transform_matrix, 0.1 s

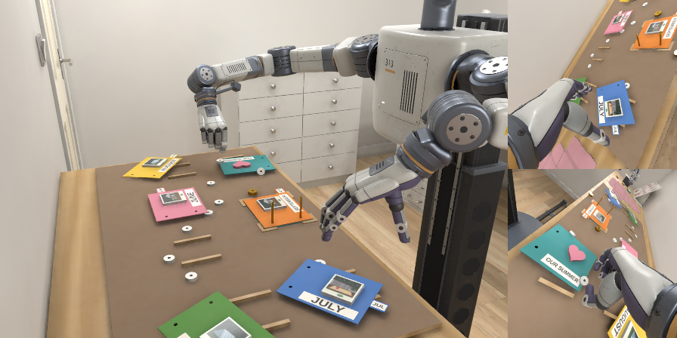R 493 -335 55, 0 -1 -100, 0 100 -1, 20, tips 17 23 107, 17 71 108, 6 43 74, -10 40 66, -21 39 59. L 440 349 147, 0 0 -100, -83 56 0, 96, tips 15 12 123, 21 -106 124, 4 -106 125, -13 -107 122, -28 -104 102. Base. Camera 815 876 518, -31 -87 -39, -94 34 -2
right matrix: -1.000 0.002 -0.004 0.493 0.002 1.000 -0.006 -0.335 0.004 -0.006 -1.000 0.055; gripper: 0.020; thumb: 0.017 0.023 0.107; index: 0.017 0.071 0.108; middle: 0.006 0.043 0.074; ring: -0.010 0.040 0.066; little: -0.021 0.039 0.059
left matrix: -0.560 -0.829 0.005 0.440 -0.829 0.560 0.001 0.349 -0.003 -0.004 -1.000 0.147; gripper: 0.096; thumb: 0.015 0.012 0.123; index: 0.021 -0.106 0.124; middle: 0.004 -0.106 0.125; ring: -0.013 -0.107 0.122; little: -0.028 -0.104 0.102
base: 0.000 0.000 0.000

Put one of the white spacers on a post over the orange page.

right matrix: -1.000 0.002 -0.004 0.494 0.002 1.000 -0.006 -0.335 0.004 -0.006 -1.000 0.045; gripper: 0.019; index: 0.016 0.071 0.108; middle: 0.006 0.044 0.075; ring: -0.010 0.040 0.065; little: -0.022 0.039 0.060
left matrix: -0.560 -0.829 0.005 0.440 -0.829 0.560 0.000 0.349 -0.003 -0.004 -1.000 0.147
